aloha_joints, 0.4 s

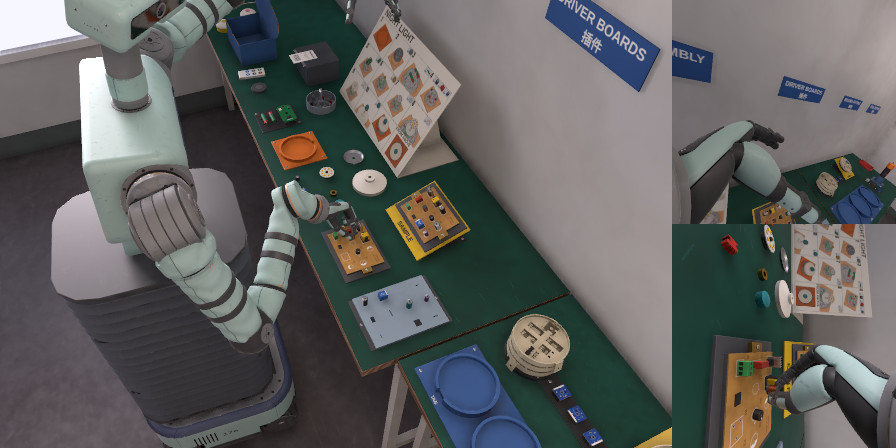R joints 19 18 -45 119 10 -100 37, 424 -90 47, 36 -45 -82, 82 57 5, 1, tips 13 30 105, 14 49 106, 5 38 53. L joints 78 65 -35 104 112 -59 92, 522 79 495, -9 -89 -44, -100 10 1, 81, tips 13 10 103, 18 -89 104, 3 -89 105. Torso joints 254. Base. Camera 142 -865 1056, 19 62 -76, 95 -31 -1
[1.366, 1.137, -0.606, 1.814, 1.953, -1.022, 1.607, 1.00, 0.013, 0.010, 0.103, 0.018, -0.089, 0.104, 0.003, -0.089, 0.105, 0.325, 0.309, -0.789, 2.085, 0.182, -1.749, 0.650, 0.01, 0.013, 0.030, 0.105, 0.014, 0.049, 0.106, 0.005, 0.038, 0.053, 0.254, 0.000, 0.000, 0.000]

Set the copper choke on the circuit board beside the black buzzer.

[1.366, 1.137, -0.606, 1.814, 1.954, -1.022, 1.606, 1.00, 0.013, 0.010, 0.103, 0.018, -0.089, 0.104, 0.003, -0.089, 0.105, 0.320, 0.325, -0.807, 2.054, 0.154, -1.701, 0.661, 0.00, 0.014, 0.042, 0.101, 0.015, 0.038, 0.102, 0.005, 0.038, 0.052, 0.254, 0.000, 0.000, 0.000]
